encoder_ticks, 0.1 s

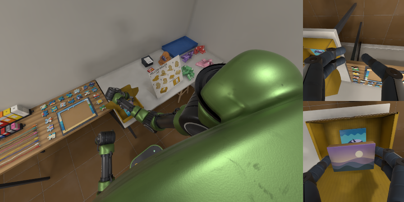R joints -19 20 77 -40 -107 -81, 566 -126 144, 0 0 -100, -2 100 0, 85, tips 0 -54 145, 12 48 147, -12 48 146. L joints -28 -17 117 -37 -91 -64, 420 118 142, 38 -20 -90, 16 98 -15, 32, tips 0 25 145, 12 -24 147, -12 -24 146. Torso joints 739. Base. Camera 87 -40 949, 40 -30 -86, -59 -80 0
1833,2281,2919,1595,832,1131,85,0,-54,145,12,48,147,-12,48,146,1731,1858,3377,1623,1017,1315,32,0,25,145,12,-24,147,-12,-24,146,739,0,0,2048

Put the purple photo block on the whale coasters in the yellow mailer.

1832,2282,2885,1601,856,1153,71,0,-41,146,12,38,147,-12,37,146,1731,1858,3377,1623,1017,1315,32,0,25,145,12,-24,147,-12,-24,146,739,0,0,2048
